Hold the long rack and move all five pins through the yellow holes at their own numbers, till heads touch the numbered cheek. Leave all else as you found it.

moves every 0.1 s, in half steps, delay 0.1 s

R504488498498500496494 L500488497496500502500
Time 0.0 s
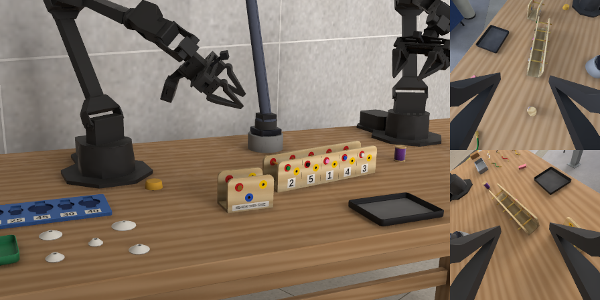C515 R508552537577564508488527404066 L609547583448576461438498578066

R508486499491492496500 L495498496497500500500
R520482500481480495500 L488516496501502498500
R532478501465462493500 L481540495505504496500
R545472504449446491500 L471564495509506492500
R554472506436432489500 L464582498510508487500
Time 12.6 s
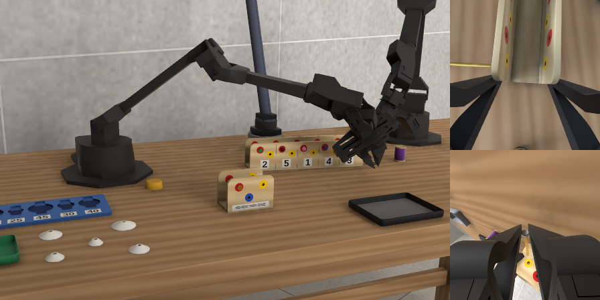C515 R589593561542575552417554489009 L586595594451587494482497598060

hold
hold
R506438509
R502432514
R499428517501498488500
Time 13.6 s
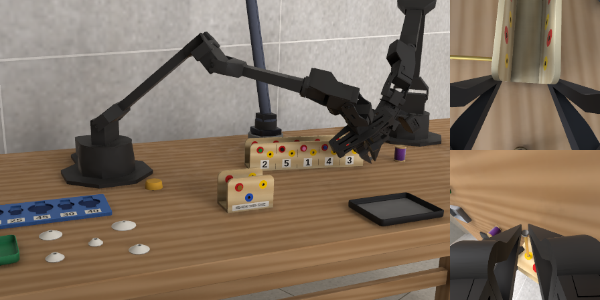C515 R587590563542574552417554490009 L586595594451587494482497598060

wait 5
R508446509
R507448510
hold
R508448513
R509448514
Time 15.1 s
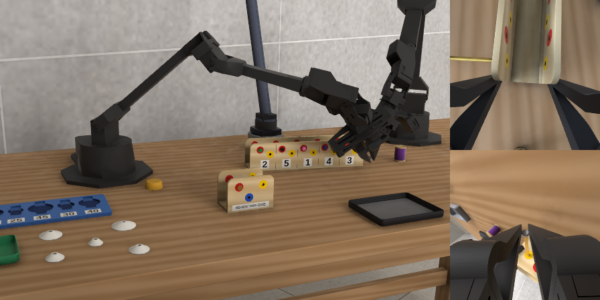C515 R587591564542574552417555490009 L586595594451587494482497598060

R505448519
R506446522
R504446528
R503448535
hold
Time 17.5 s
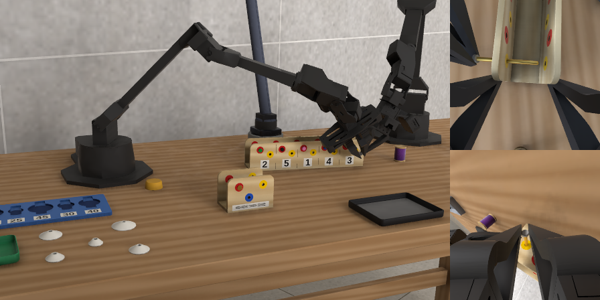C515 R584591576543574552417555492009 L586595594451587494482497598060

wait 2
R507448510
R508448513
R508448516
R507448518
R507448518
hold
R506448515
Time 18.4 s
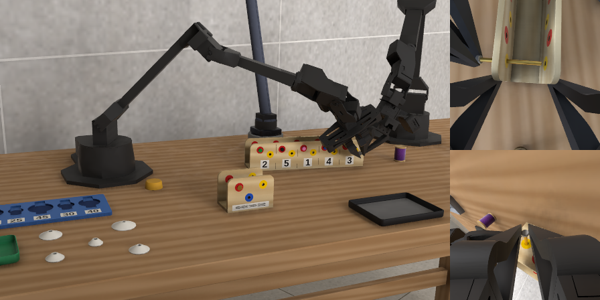C515 R584591577543574552417554492009 L586595594451587494482497598060

R508448516
R507448518
R505448519
R506448525
R504448528
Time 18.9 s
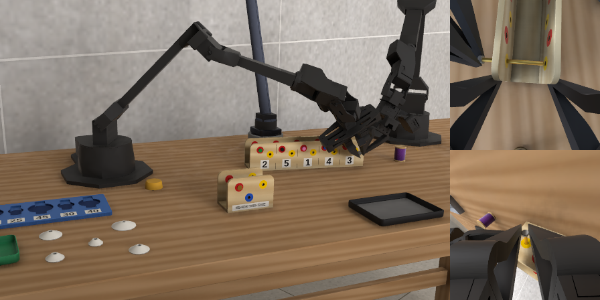C515 R584591578543574552417554492009 L586595594451587494482497598060

R503450530
R502450534
R503450532
R503450530
R503450525
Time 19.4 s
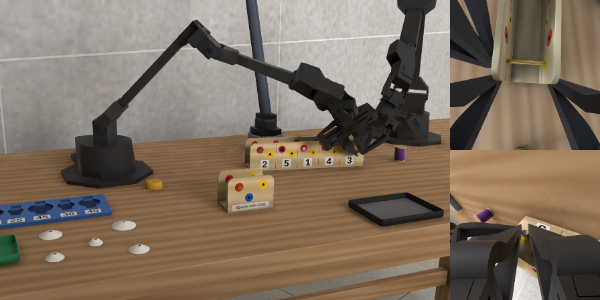C515 R583592581543574552417555491009 L586595594451587494482497598060

R504450528
hold
hold
R505450519502500491500
hold
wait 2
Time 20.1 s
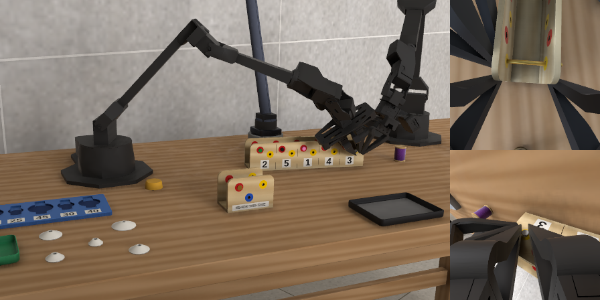C515 R583592583544574551417555492009 L586595594451587494482497598060

hold
R507452510502500491519
R510456500
R512462484500502493500
R511466468
R492460454
R471450445498500493500
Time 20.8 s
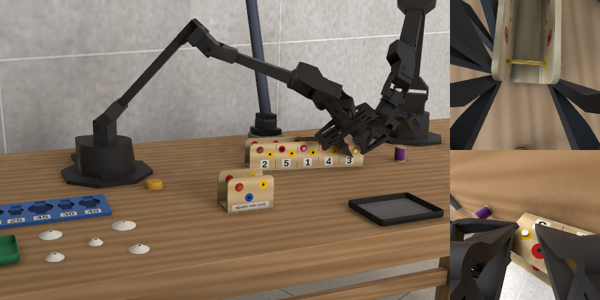C515 R583591582543574551416554492028 L586595594451587494482497598060

R446448446
R434438455499500494500
R433444466498500496500
R437452474
R449456491498498496500
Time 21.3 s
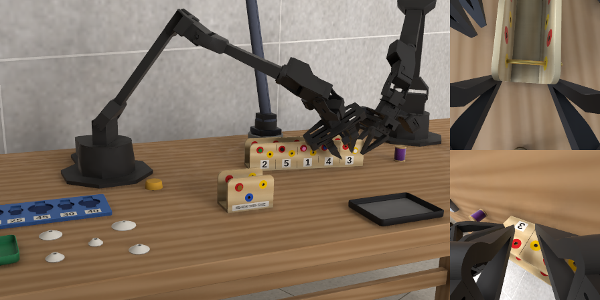C515 R571590573541576551415552491028 L586595594451587494482497598060

R462458507
R478458516
R490456520
R497458520
hold
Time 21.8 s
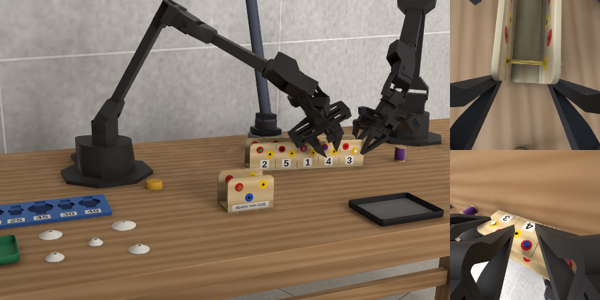C515 R564589573540577550415551490028 L586595594451587494482497598060

R504462511500500493500
R505462506
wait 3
R503464512
R500464520499500494500
R499464527
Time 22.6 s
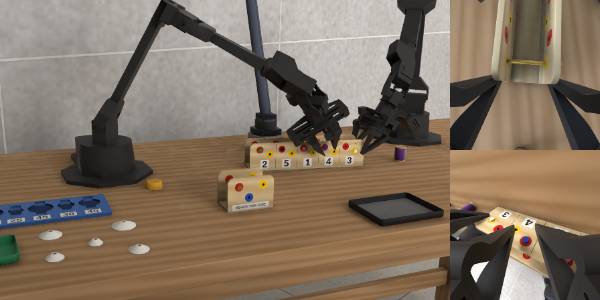C515 R563589575540577551415551490028 L586595594451587494482497598060

R500462533
R501462528
R503462522500500493472
R503462515
hold
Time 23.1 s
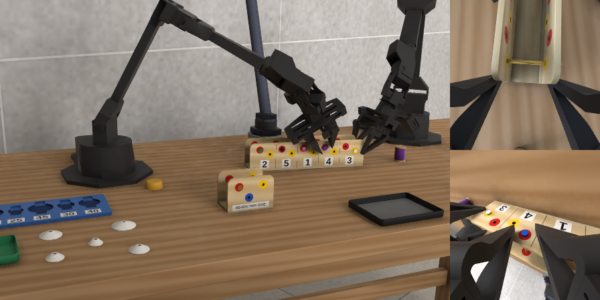C515 R563589579539577550414550490026 L586595594451587494482497598060

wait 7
R509470502
R512476494499502494500
R514478488
R513478482
R514478475
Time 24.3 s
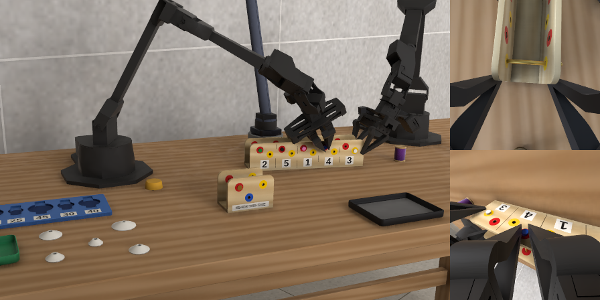C515 R563588579539577550414550490008 L586595594451587494482497598060

R516478469
R516478462
R520478455
R521478446499502492500
R522478439
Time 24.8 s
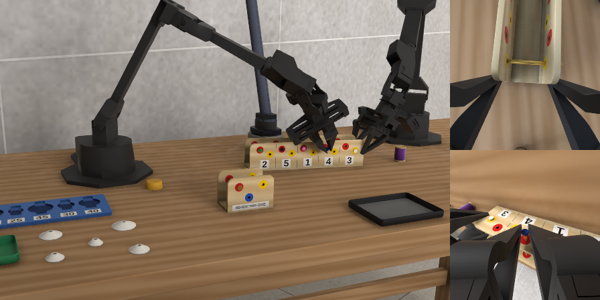C515 R564588574539577550414550490009 L586595594451587494482497598060

R524476433
R523476427500500493500
R523476424
R524478425
R531484436
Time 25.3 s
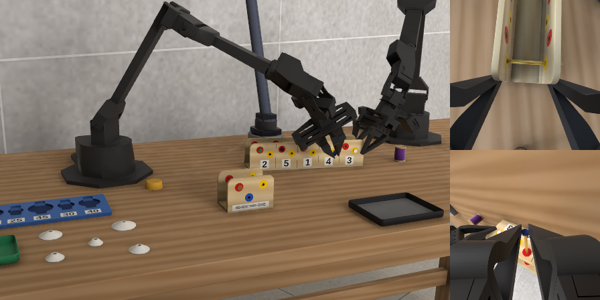C515 R566588562540577551415551490009 L586595594451587494482497598060

R543492450
R552502474
R556506495499498494500
R550504508
R539494517
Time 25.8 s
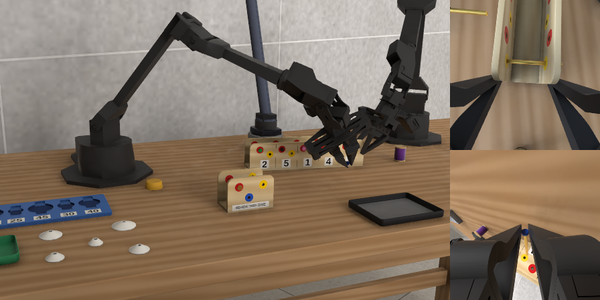C515 R572592555540576550415551490009 L586595594451587494482497598060

R525474524499498492500
R512458524
R507456518
hold
R507452508
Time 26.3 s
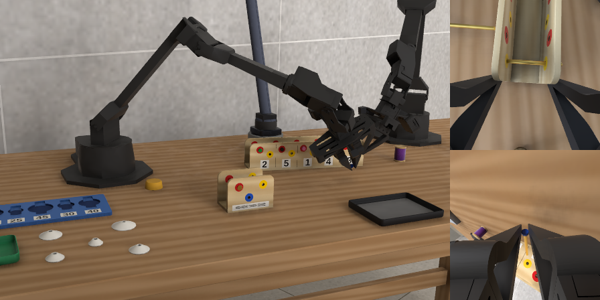C515 R574594558539577551415551489009 L586595594451587494482497598060

hold
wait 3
R506448509
R502444511
R499440514
R498438516
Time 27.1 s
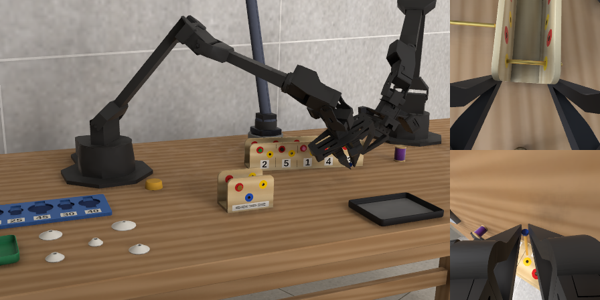C515 R574593558539577551415551490009 L586595594451587494482497598060

R499442517
R501446516
hold
hold
R507456508
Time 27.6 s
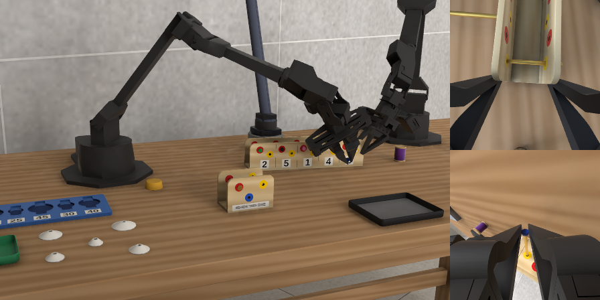C515 R572590560540577551415551489009 L586595594451587494482497598060

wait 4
R507456510
R508456513
hold
R508456516
hold
R508456513
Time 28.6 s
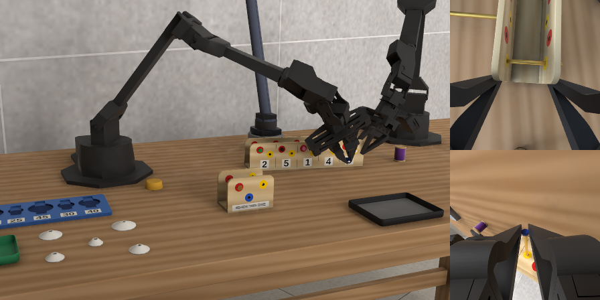C515 R572590561540577551415551489009 L586595594451587494482497598060

R508458513
R508458513
R508458513
R506456515
R505456516
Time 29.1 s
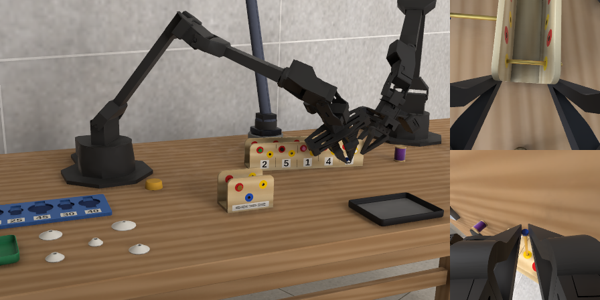C515 R572591562540577551415551489009 L586595594451587494482497598060

R504456521
R505454526500500493500
R505454529
R506454525
hold
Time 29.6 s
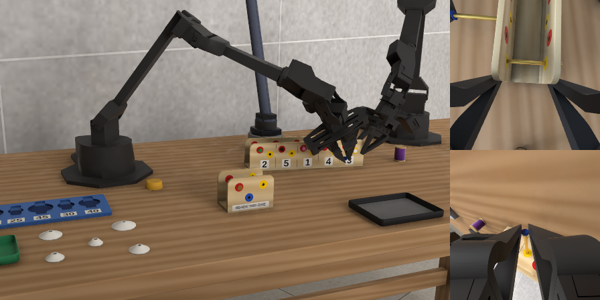C515 R572591565539577551414550490009 L586595594451587494482497598060

hold
hold
R506456515
R504456521
R504456531502500491500
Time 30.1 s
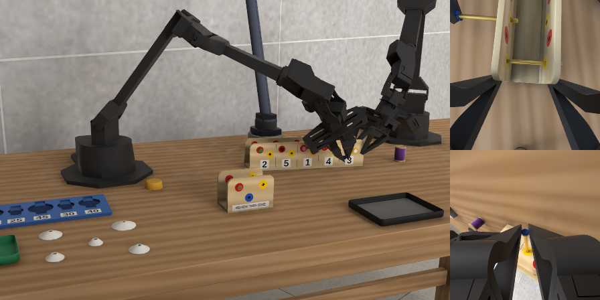C515 R572591566539577551414550490009 L586595594451587494482497598060

R502458537
R501458538
R501460536500500493500
R500458530
R502458524
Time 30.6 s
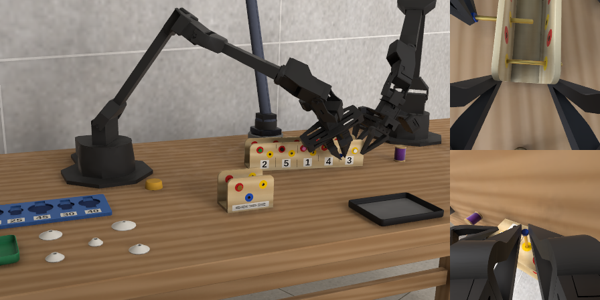C515 R571591571539577551414550490009 L586595594451587494482497598060

hold
hold
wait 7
R506458509
R505458514
R505458516
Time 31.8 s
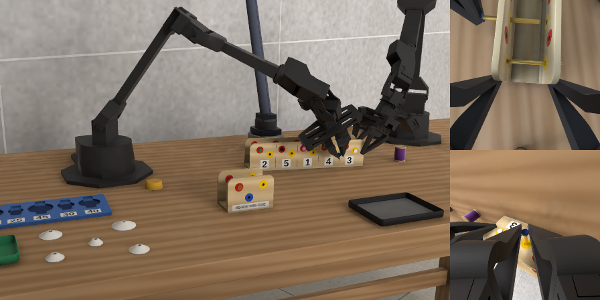C515 R570591573539577551414550490009 L586595594451587494482497598060

R504458518
R505458516
R506458515
R506458512
R506458512
